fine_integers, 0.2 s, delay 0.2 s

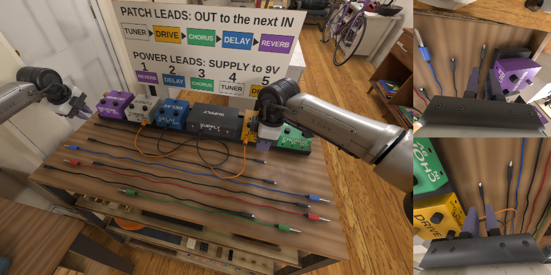R 637 -63 93, 0 0 -100, -100 1 0, 16. L 636 575 92, 33 -2 -94, 94 -6 33, 17. Base. Camera 238 19 518, 66 16 -73, 23 -97 0
63704,-6253,9275,-22101,22323,-32,1640,63610,57506,9151,20925,19743,3397,1654,0,0,0

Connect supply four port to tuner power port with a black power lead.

63672,-6217,8734,-22079,22349,-29,1640,63857,57562,8618,20954,19720,3419,1654,3,-1,0
